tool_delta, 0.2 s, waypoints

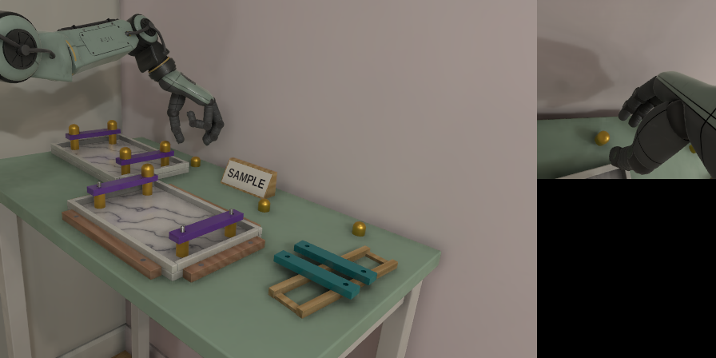R -157 287 1068, 2 100 2, 98 -3 20, 44, tips 20 25 149, 31 87 150, 8 88 150, -13 49 80. Camera 1228, 3 33 94, 100 -9 0

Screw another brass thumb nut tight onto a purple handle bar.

R510504525499501500501t499500500m500500500r500500500
